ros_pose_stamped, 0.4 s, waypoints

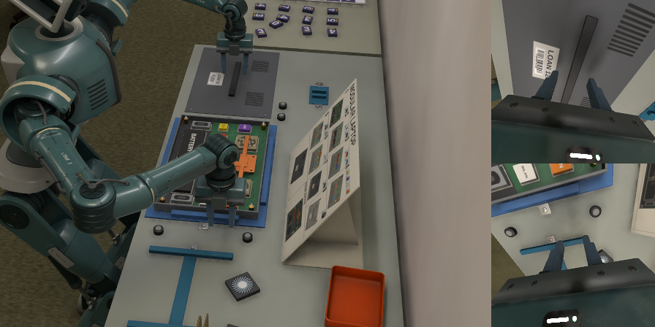R 459 -255 80, 0 0 -100, 100 3 0, 36. L 391 465 37, 0 -2 -100, 100 7 0, 55. Base. Camera 640 -1397 1220, -9 76 -64, 99 13 2
right_pose: {position: {x: 0.4591, y: -0.2546, z: 0.0798}, orientation: {x: 0.698, y: 0.717, z: 0.002, w: 0.002}}
right_gripper: {position: 0.0362}
left_pose: {position: {x: 0.3906, y: 0.4653, z: 0.0365}, orientation: {x: 0.680, y: 0.733, z: -0.005, w: 0.007}}
left_gripper: {position: 0.0551}
base: {forward: 0.0000, left: 0.0000, turn_left: 0.000}

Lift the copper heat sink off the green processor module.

right_pose: {position: {x: 0.4591, y: -0.2544, z: 0.0796}, orientation: {x: 0.698, y: 0.717, z: 0.002, w: 0.001}}
left_pose: {position: {x: 0.4061, y: 0.3926, z: 0.0785}, orientation: {x: 0.440, y: 0.898, z: -0.004, w: 0.005}}
left_gripper: {position: 0.0745}
